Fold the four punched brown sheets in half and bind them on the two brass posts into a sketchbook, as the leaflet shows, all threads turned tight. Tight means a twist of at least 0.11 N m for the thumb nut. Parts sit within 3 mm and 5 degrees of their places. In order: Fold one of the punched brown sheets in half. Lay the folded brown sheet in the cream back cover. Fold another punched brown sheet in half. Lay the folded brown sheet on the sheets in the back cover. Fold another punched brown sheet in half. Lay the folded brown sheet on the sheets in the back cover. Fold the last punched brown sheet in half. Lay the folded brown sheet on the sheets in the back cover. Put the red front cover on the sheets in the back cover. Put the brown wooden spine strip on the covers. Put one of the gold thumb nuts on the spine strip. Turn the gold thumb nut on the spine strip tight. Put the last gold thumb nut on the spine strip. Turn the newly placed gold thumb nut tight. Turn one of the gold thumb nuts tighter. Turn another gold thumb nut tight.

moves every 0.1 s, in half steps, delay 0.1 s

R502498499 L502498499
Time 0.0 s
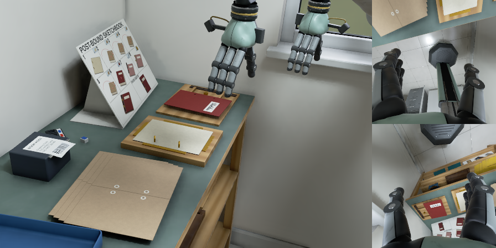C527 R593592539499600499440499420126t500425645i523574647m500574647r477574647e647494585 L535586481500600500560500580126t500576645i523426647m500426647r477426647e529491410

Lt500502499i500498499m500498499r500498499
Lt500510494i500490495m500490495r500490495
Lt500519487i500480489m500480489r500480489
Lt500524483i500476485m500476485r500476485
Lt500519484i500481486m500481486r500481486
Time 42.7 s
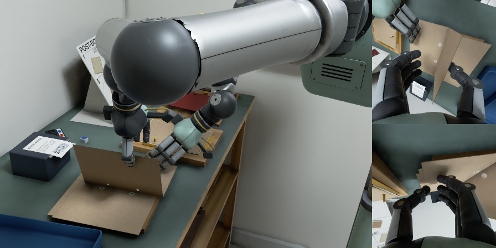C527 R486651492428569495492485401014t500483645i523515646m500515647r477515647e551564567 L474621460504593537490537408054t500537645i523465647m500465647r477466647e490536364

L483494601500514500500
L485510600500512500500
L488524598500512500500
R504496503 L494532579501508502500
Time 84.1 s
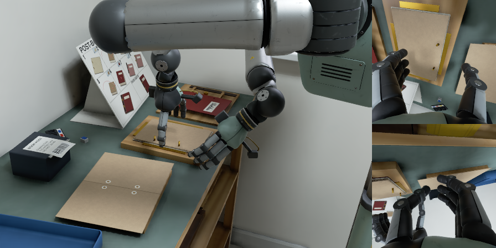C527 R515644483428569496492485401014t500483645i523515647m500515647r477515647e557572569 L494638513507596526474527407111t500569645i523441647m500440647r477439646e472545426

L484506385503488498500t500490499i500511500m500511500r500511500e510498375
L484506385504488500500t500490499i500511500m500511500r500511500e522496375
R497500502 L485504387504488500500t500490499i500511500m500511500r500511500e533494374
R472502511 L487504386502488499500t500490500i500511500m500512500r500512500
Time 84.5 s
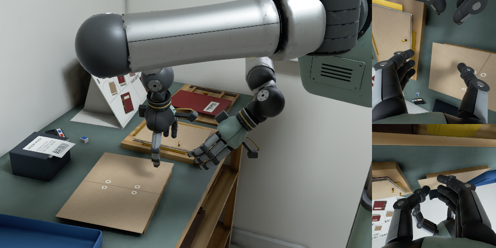C527 R515644483428569496492485401014t500483645i523515647m500515647r477515647e558572569 L489640484504595531484531406085t500558645i523455647m500455647r477454646e477545389

R445502520 L486504389502488499500t500489500i500505500m500505500r500505500
R434502525 L486506389503488498500t500489500i500505500m500505500r500505500
R432504526 L488506388504488500500t500489500r500503500
R433502524500498500500 L488506388504488500500t500489500r500503500
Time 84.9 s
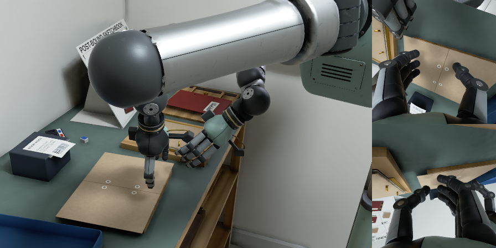C527 R503644487428569496492485401014t500483645i523515647m500515647r477515647e562574572 L485641459502594534494534406065t500546645i523463647m500463647r477463646e491543363

R437502522 L488506385504488500500t500498500i500503500m500503500r500503500
R462500514 L489504390504488500500t500492499i500506499m500506499r500506499
L490504400503490498500t500498500i500500499m500500499r500501500
L496500440502494499500t500497500i500499500m500500499r500501500
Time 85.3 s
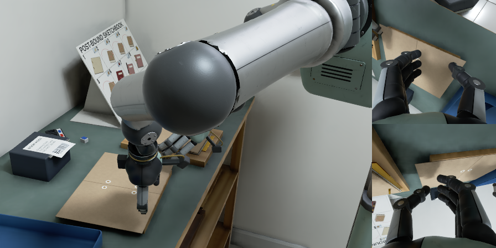C527 R492645491428569495493486401014t500483645i523515647m500515647r477515647e562574573 L482643434499593537502537407053t500538645i523468646m500468646r477467646e510539346

Li500497500m500497500r500497500
Lr500498500
L499500503
R502502499 L500502500
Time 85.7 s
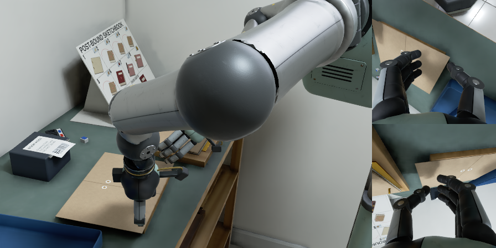C527 R492645491428569495493486401014t500483645i523515647m500515647r477515647e562574573 L482643430499593538504538407054t500537645i523466646m500466646r477465646e512538344

R502516499e489492492 L503520496
R502530499 L502540495
R501528502 L500544496
R501518502 L499538498
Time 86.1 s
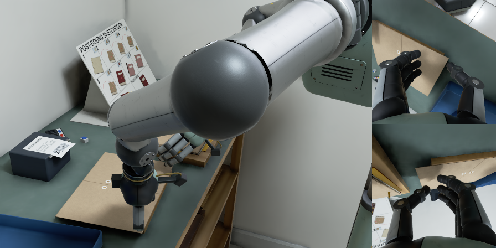C527 R491650491428569495493486401014t500483645i523515647m500515647r477515647e560573571 L481649429499593537504537407054t500537645i523465646m500465646r477465646e509539346

R503508501498502501500 L502530499
L504522503
L506508510
L506500522
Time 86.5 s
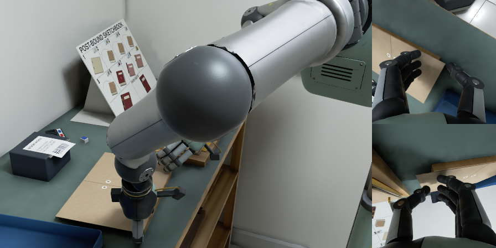C527 R491651491428569495492485401014t500483645i523515646m500515647r477515647e559573571 L481655429499593537504537407053t500536645i523465646m500465646r477465646e507541348

L504486523
L501470518
L501448518
R504500503 L499434523500502500500
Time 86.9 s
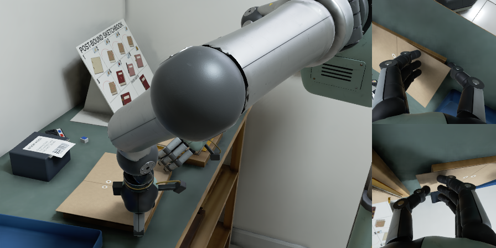C527 R491651491428569495492485402014t500483645i523515646m500515647r477515647e560573571 L481650433499593537504537407054t500537645i523465646m500465646r477465646e507540348

L494424538500506500500
L485418552500508500500
L478422563500510500500
L474432572500510500500e444492547
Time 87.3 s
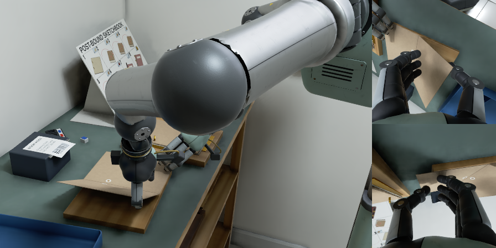C527 R491651491428569495492485401014t500483645i523515646m500515647r477515647e560573571 L479634442500593538500538407054t500537645i523465646m500465646r477465646e503539351

L473444579500510500500e435490559
L474452585500512500500
L477464591498512501500
L481476593500512500500
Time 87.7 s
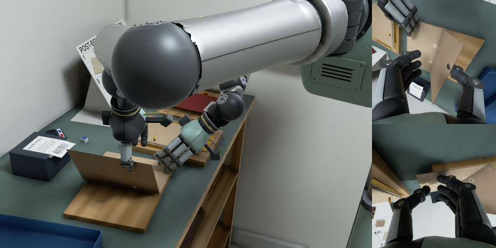C527 R491651491428569495492485401014t500483645i523515646m500515647r477515647e560573571 L473622459503593537492538408054t500537645i523465646m500465646r477465646e489537366

L484490598500512500500
L484502598500512500500
L486518597500512500500e452506603
R503498501 L490530588501512502500e463508594
